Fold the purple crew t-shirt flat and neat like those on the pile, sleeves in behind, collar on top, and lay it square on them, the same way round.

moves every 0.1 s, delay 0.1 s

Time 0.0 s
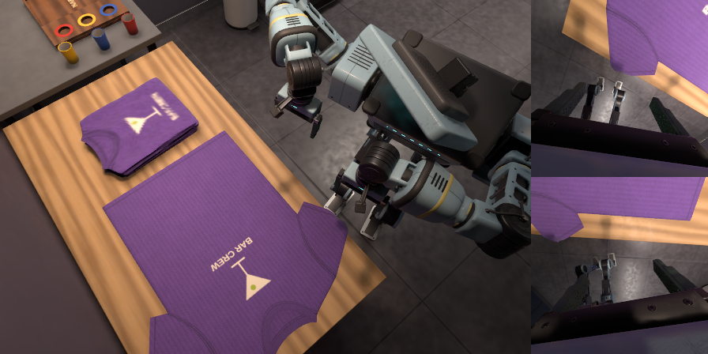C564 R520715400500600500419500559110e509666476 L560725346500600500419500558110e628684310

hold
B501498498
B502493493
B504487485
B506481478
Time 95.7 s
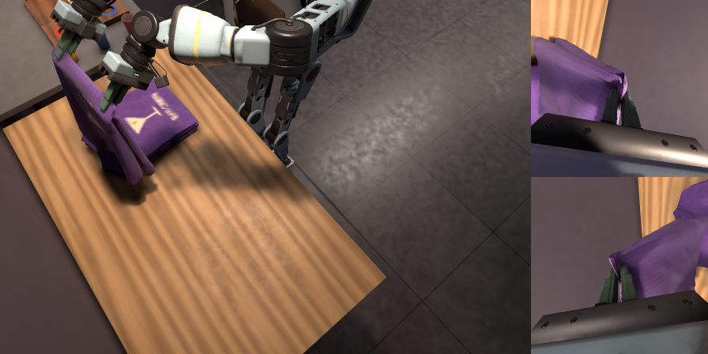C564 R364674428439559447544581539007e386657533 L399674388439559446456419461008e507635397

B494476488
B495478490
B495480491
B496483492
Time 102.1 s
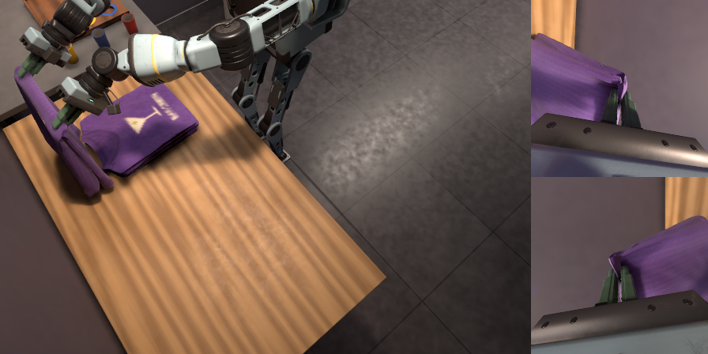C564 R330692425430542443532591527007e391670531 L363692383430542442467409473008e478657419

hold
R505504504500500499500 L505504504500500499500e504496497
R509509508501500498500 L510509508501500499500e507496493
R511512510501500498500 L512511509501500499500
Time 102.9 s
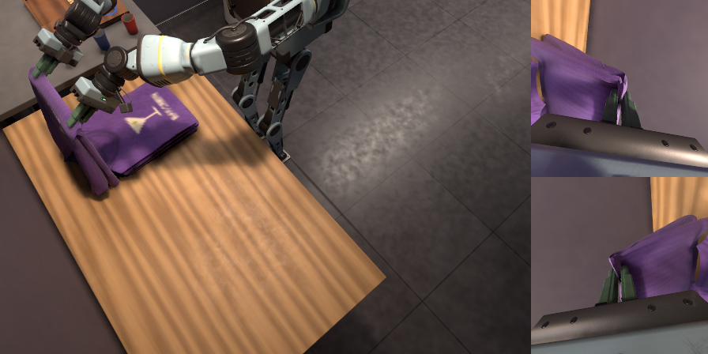C564 R336698430432546444536589529007e387672537 L370699388431546444465411471008e482656415

R511511509501500498500 L511511509502499498500
R511511509502500498500 L512511508502500498500
R512512509502500498500 L512511509501500498500
R512512510502500498500 L512513509501500498500
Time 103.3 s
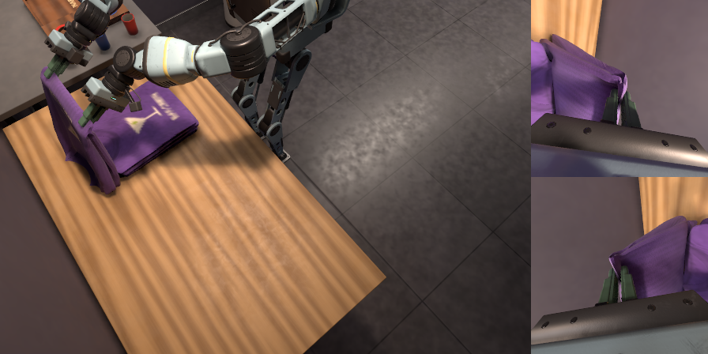C564 R341704434433549445538587531007e385675541 L375703392433549445462413469008e485657412

R512513511502500498500 L512513510502500498500
R513513510501500498500 L513514511502500498500
R513513510501500498500 L513513510501500498500
R513514510502500498500 L513514510501500498500
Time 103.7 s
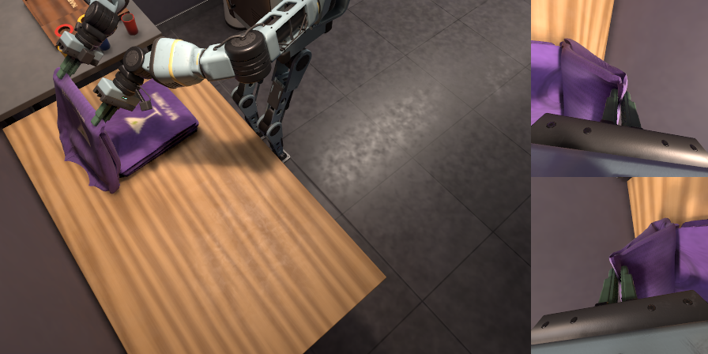C564 R347710439435553446541585533007e384678546 L381710397434553446459415467008e489658410

R513513511502501498500 L513513510502500498500e504500497
R513513511502500498500 L513514510502500497500
R513514510502500498500 L513513510502500497500
R513515510502500498500 L513514511
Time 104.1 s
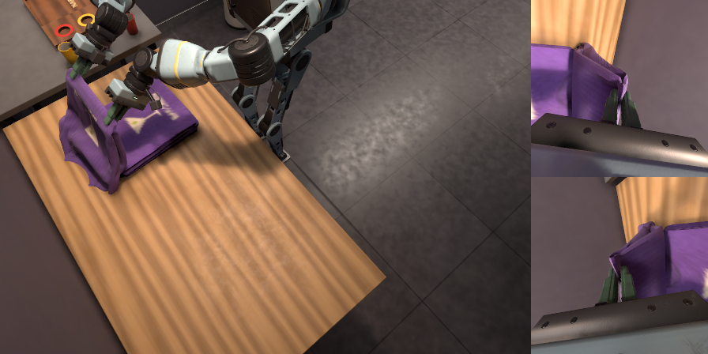C564 R352715443436556447543583536007e383680549 L385715401436556447457417465008e490659409

R513514510502500498500 L513514510502500498500
R513513510502500497500 L513514510
R513513511 L513514510501499498500
R512514511501500498500 L513514511502499497500
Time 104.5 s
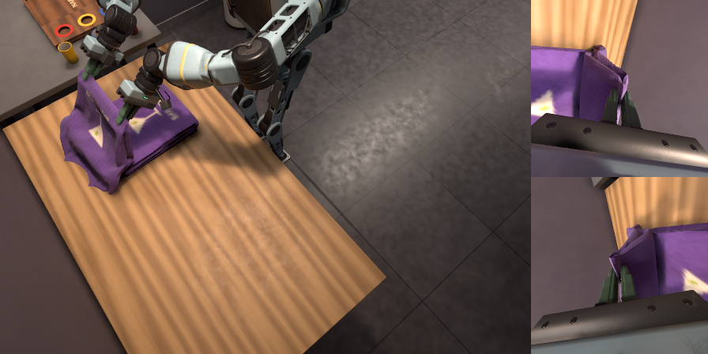C564 R358722448438559449546580538007e382683553 L392722406438559449454419463008e493661407

R513514510502500498500 L512513511502500497500
R514513510502500498500 L513514510502500498500
R514513511502500498500 L514515510502500498500
R513514511502500497500 L514514511502500497500e502502499
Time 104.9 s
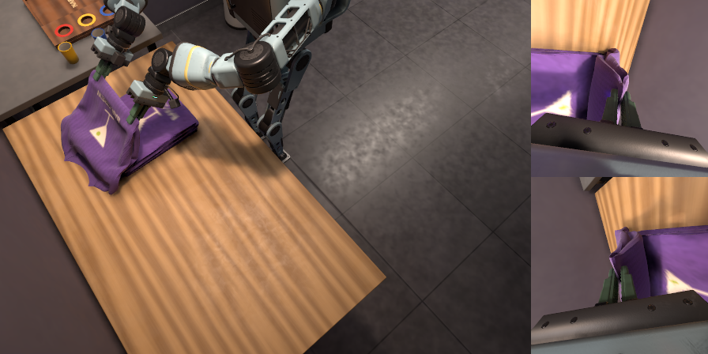C564 R363727452440562450548578540007e382685555 L397727410440562450452422460008e494663406

R513514511502500497500 L513513511e502501499
R513514511502500498500 L513513511502500498500
R514514511502500498500e500503505 L514514510502500497500
R514514511502501498500e500503505 L514514511502500497500
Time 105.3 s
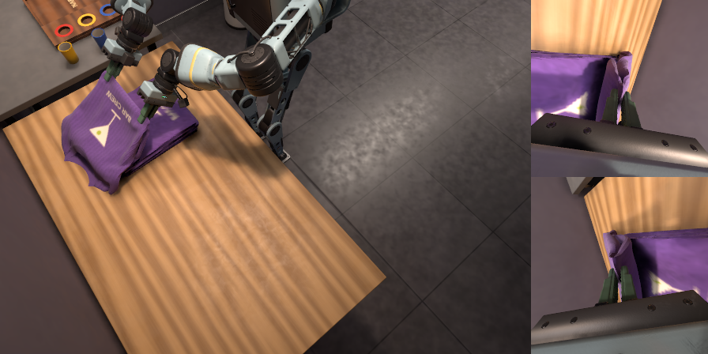C564 R369734457442566452551575542007e382688559 L403734416442566452449425458008e495665406

R513513511502501497500 L514514511502500498500
R514515511502500497500 L513515511502500498500
R513513511502500498500 L513513511502500498500
R514514511502500498500 L514514511502500497500
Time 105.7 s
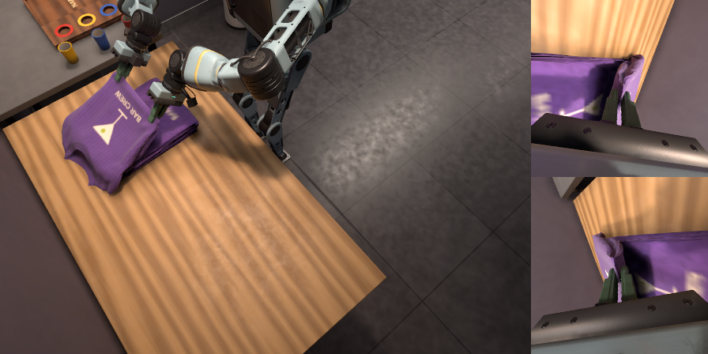C564 R374739461444569454553573543007e383690560 L408739420444569454447427456008e496667405

R514514511502500498500 L514514511
R514513511502500498500 L513514511501500498500
R514513511502500497500 L513514511502500497500
R514514511502500497500 L514513511502500497500
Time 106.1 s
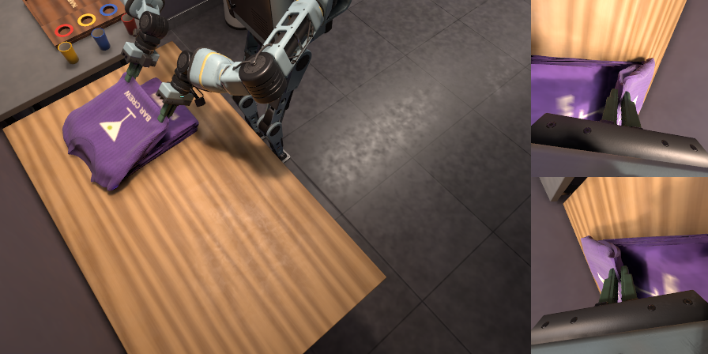C564 R381746467447572456556569546007e384694563 L414746425447572456444431454008e497672405

R513514511502500498500 L514513511502500498500
R514514511502500498500 L514514511502500498500e500505500
R513513510502500498500 L513513510502500498500
R508508506 L508508506
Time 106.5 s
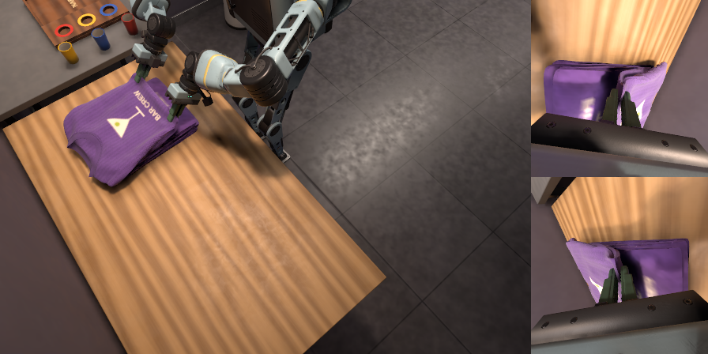C564 R387752471449575458558566548007e384697565 L420752430449575458442434452008e497674405

L503503502500500499500
hold
hold
hold
hold
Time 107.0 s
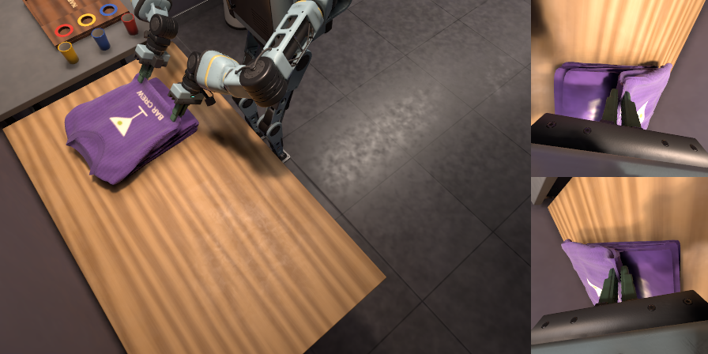C564 R387752472449575458558566548007e385697565 L421753430449575458442434452008e497675405

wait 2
R504502504500500499500 L504502503501500499500
R508504507501500498500 L507504506
R509506508 L509505507501500499500
R509505507501500499500 L510506507501500498500
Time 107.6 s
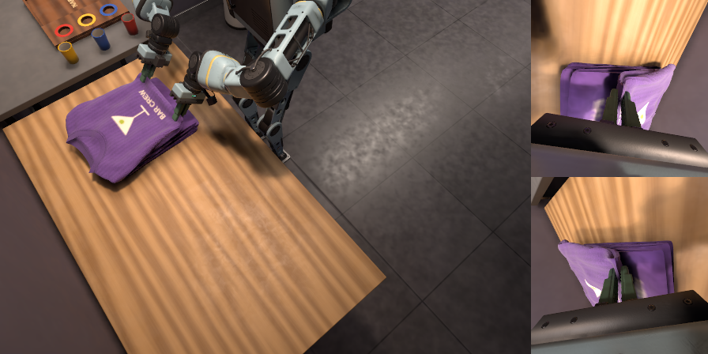C564 R390754474450577459559564548007e385698566 L423754432450576459441435452008e498676405

R509506507501500498500 L510506507
R509506508502500498500 L509505507501500499500
R509506508 L509505508502500498500
R509505507501500499500 L509506507
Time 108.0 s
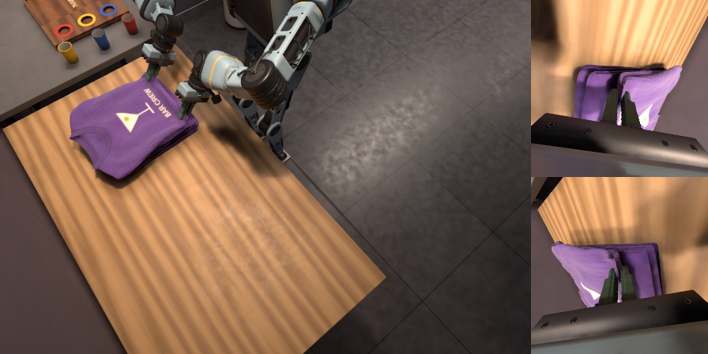C564 R394756477452578460561562550007e385700567 L427756436452578460439438451008e498677405

R509505507501500498500 L509506507501500498500
R508505507502500498500 L509506507501500498500
R505503505
L502501502
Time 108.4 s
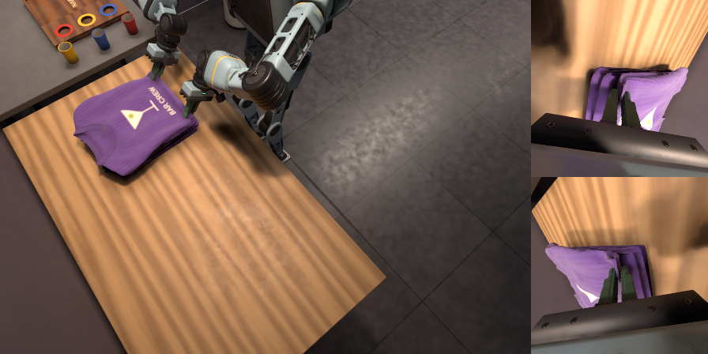C564 R397758479454580462562560551008e386701568 L430758438453580461438440450008e498679405

R501501500
hold
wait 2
R501500501 L501500501
R502500502500500500524 L502500502501500500524
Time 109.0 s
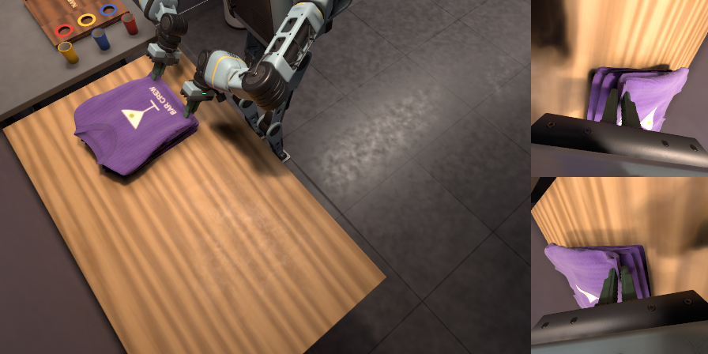C564 R397758480454580462562560551008e386701568 L430758438453580461438439450008e498679405

hold
L501500500
hold
R500499500 L500500500
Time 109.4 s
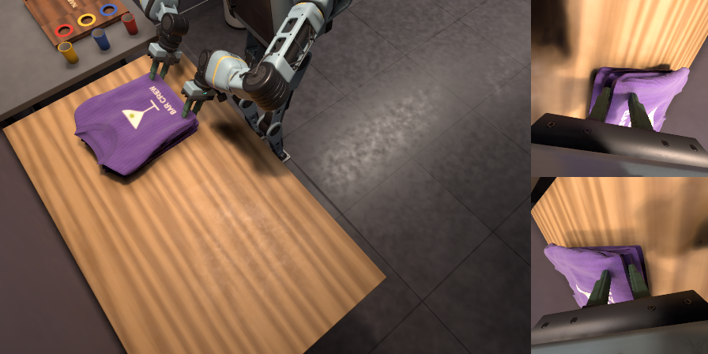C564 R397758480454580462562560551032e386701568 L431758439453580462438440449032e499679405

R504499503500500499500e499497500 L504499503
R509498507501500498500 L509498507501500499500
R511497509 L511498509501500498500e499496500
R511498509502500498500 L510498509501500497500
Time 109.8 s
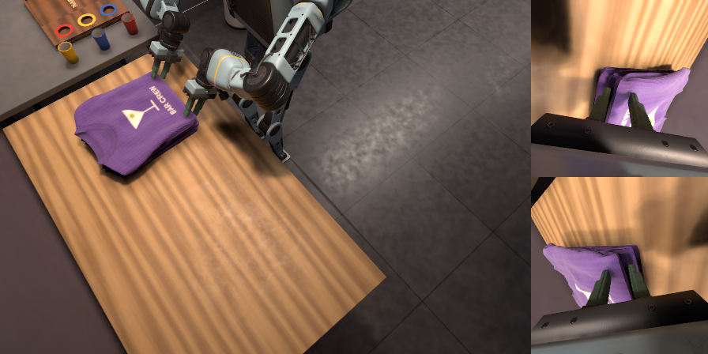C564 R400757482455581463563559551032e386700569 L434758441455581463437441449032e499679405

R511496508502500497500 L510495509502500497500
R510493508503500497500 L511492509503500497500
R511490509503500497500 L511490508503500497500
R510489509503500497500 L511490508503500496500
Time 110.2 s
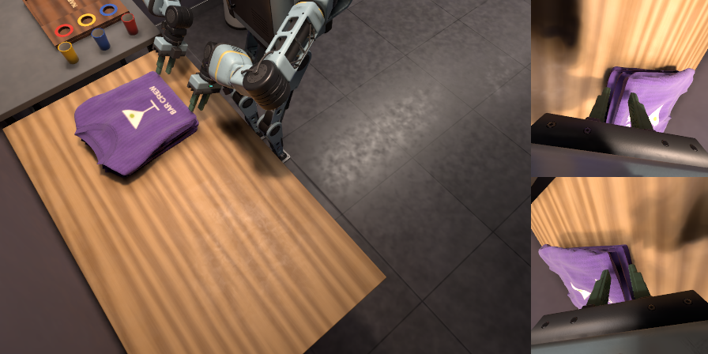C564 R404755486458584465565555553032e385700570 L438755445458584465435445447032e499677405

R505485509505497497500 L509486503502503495500
R499480508506493498500 L507480497501507494500
R497477508507492499500 L506477494500508494500
R497477508507492500500 L507477493500508494500
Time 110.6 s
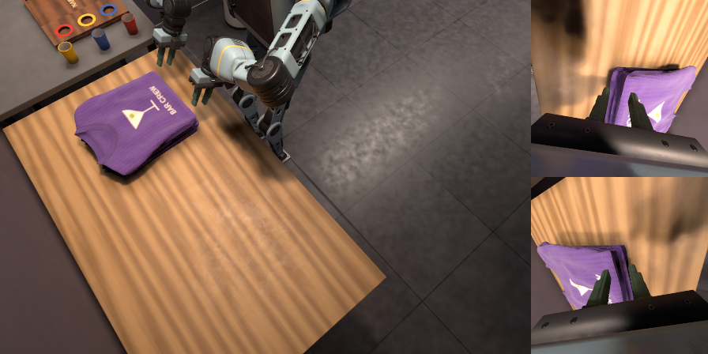C564 R406748490463587469563548561032e383696571 L442748445462588470428452450032e502672403

R496477508507492500500 L507477493500508494500e511474494
R496477508507492500509 L506477493500509494509
R495479506506490501500 L504479493498511494500
R494480503505488502517 L502480493496513495509
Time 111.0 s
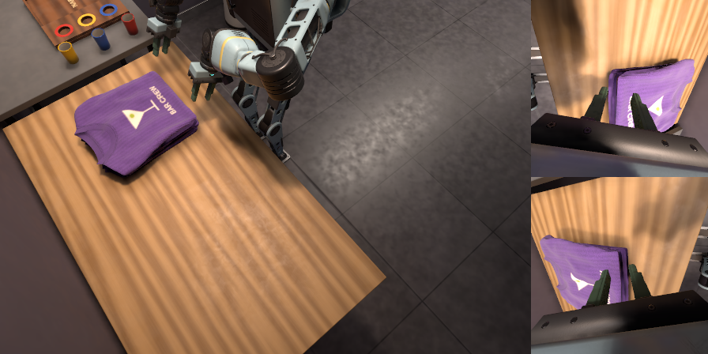C564 R404738493466590474554542573040e380688572 L444738442466590474418458461041e507661400

R494481502505487502500 L500481493495514496500
R494481502505487503508 L500481492495514496508
R494481501505487503500 L500481492496514495500
R494481501505486503509 L500481492496514495509
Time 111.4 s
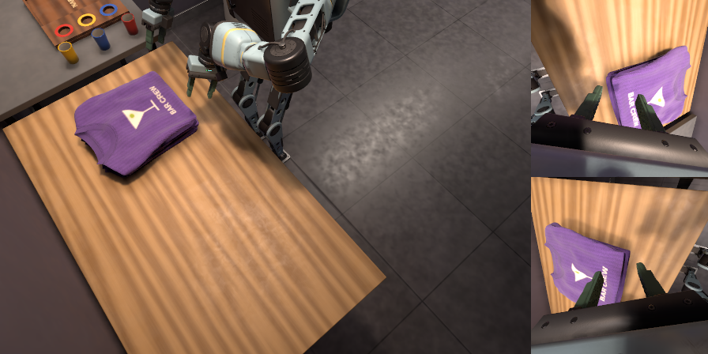C564 R402730494467591474537537585058e378680574 L445730439467591475409462482058e511653399

R494481502505486503500 L500481492495514496500
R494481502505487503509 L500481492495514496509e509482501
R493480502505487503500 L500481492496514496500e510482501
R493481502505487503508 L500481492496514495509
